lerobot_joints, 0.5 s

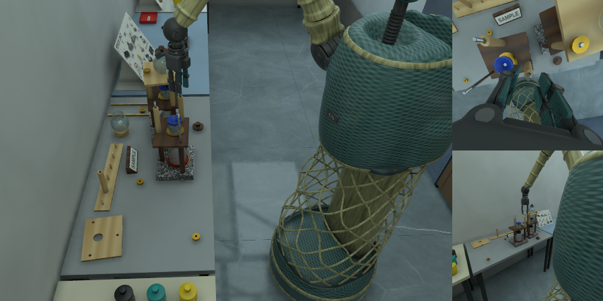R joints 157 15 -15 117 -13 -37 42, 610 -431 1116, 0 0 -100, -79 -62 0, 38. Torso joints 715. Base. Camera 993 786 1972, -32 -65 -69, -91 42 2
{"j1.pos": 156.9, "j2.pos": 15.3, "j3.pos": -15.0, "j4.pos": 117.1, "j5.pos": -13.0, "j6.pos": -36.9, "j7.pos": 42.3, "grip.pos": 34, "t1.pos": 715.2, "forward.pos": 0.0, "left.pos": 0.0, "turn_left.pos": 0.0}

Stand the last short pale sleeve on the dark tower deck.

{"j1.pos": 152.8, "j2.pos": 16.1, "j3.pos": -9.1, "j4.pos": 105.3, "j5.pos": -14.1, "j6.pos": -45.4, "j7.pos": 38.5, "grip.pos": 39, "t1.pos": 715.5, "forward.pos": 0.0, "left.pos": 0.0, "turn_left.pos": 0.0}
